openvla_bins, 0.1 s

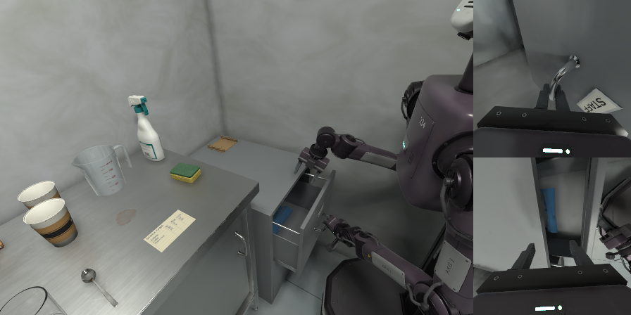R 296 81 1005, -22 76 62, 80 50 -33, 70. L 420 309 1071, -9 6 99, -65 -76 -1, 12. Base. Camera 1401, -9 -84 -54

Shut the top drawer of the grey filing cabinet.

124 123 127 129 128 129 162 116 124 136 128 128 128 0 128 128 128
